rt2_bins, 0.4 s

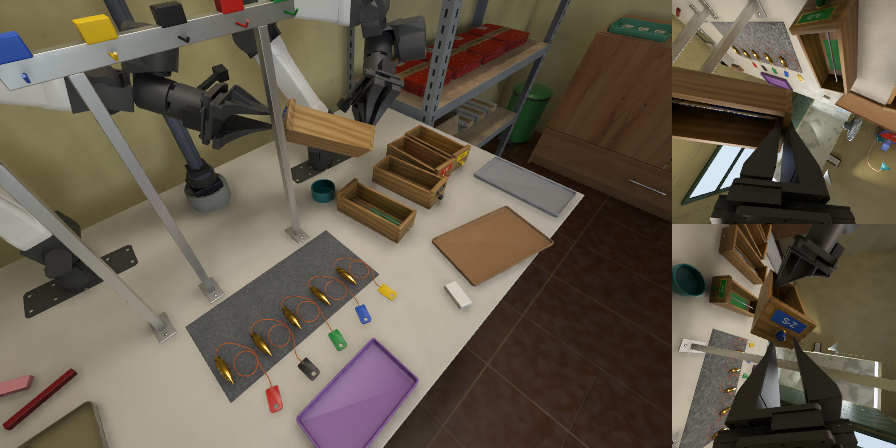R 170 121 1027, 65 69 -32, 12 32 94, 24. L 247 287 958, 61 -59 -53, 47 81 -36, 7. Camera 650 -97 1301, -54 41 -74, 62 78 -2

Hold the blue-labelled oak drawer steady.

0 115 108 137 128 129 127 172 129 128 128 128 128 128 255
